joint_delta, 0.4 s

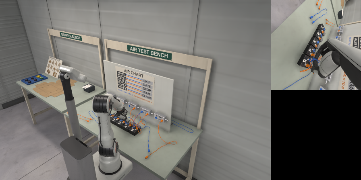R joints -33 -9 137 -22 21 -47, 469 202 1010, 44 -40 -80, 28 91 -30, 0, tips 25 51 155, 27 79 157, 9 64 89, -14 62 79, -32 59 72. Torso joints 547. Base. Camera -537 -763 2063, 67 57 -46, 64 -77 -2

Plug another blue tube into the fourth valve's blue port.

R454510506216494827500t502521489i502482489m500500499r500500500l501500500 B500500500
